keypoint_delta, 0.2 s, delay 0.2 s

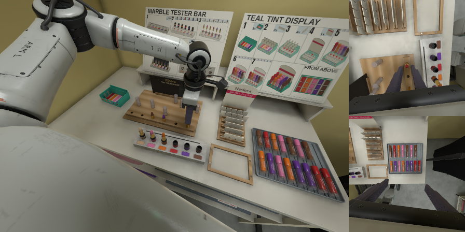R 438 203 86, 0 100 0, 88 0 -47, 128. L 63 399 331, 0 100 0, -26 0 -97, 30. Base. Head 28 49. Camera 1335, 0 76 65, 100 0 0

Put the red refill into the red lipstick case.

R500500500 L500540500 B500500500
